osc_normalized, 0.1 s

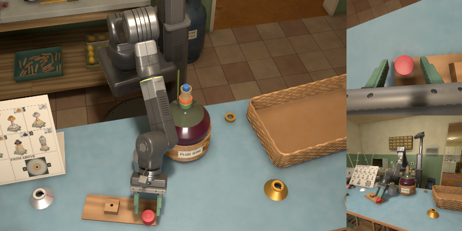R 233 727 64, 28 50 -82, 88 -48 0, 59. Base. Camera 375 1258 1230, -25 -57 -78, -92 39 1

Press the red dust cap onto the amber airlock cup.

[-0.002, 0.000, 0.001, 0.000, 0.000, 0.000, -0.07, 0.000, 0.000, 0.000]
